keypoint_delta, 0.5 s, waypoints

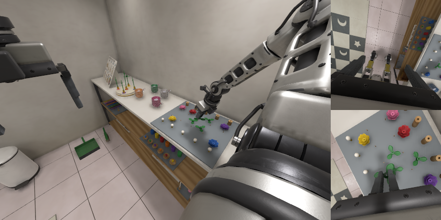R 193 384 493, -17 94 30, 86 0 51, 14. L -247 132 179, 0 100 0, 71 0 71, 110. Base. Head -45 35. Camera 505, 0 57 82, 100 0 0

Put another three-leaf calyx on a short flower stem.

R312415559553500529535501493 L499500500501500500501500500
